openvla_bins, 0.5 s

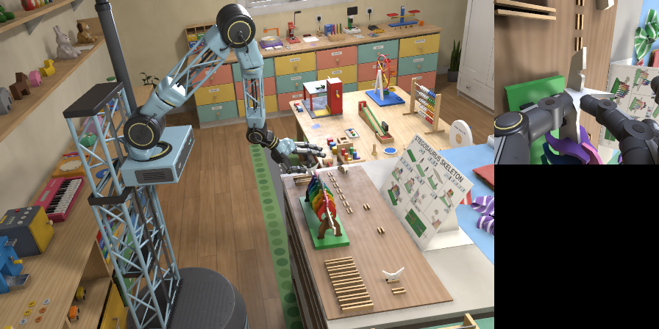R 252 10 1780, 76 53 36, 64 -69 -33, 6, tips 0 -16 176, 30 96 176, 0 13 178, -30 97 176. Camera 1071, -12 -87 -48

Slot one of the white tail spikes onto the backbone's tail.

128 128 128 128 128 128 24 128 120 129 128 128 128 128 137 130 128 128 128
